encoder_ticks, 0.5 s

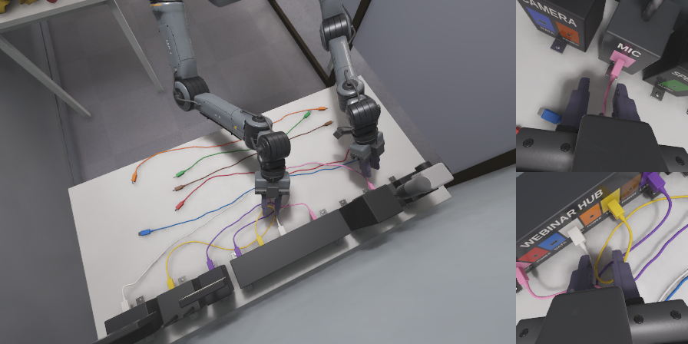R joints 36 15 -26 81 21 -83 31, 698 -282 88, 54 -31 -78, -51 -86 -1, 27. L joints 46 -3 -34 61 11 -72 32, 747 67 84, 62 11 -78, 18 -98 1, 32. Torso joints 367. Base. Camera 790 -392 794, -29 18 -94, 50 86 2
2454,2217,1749,2971,2285,1104,2396,27,2575,2012,1661,2741,2174,1225,2414,32,367,0,0,2048

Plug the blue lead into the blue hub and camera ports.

2468,2370,1684,2961,2436,953,2553,27,2631,2006,1510,2680,2364,1085,2563,32,367,0,0,2048
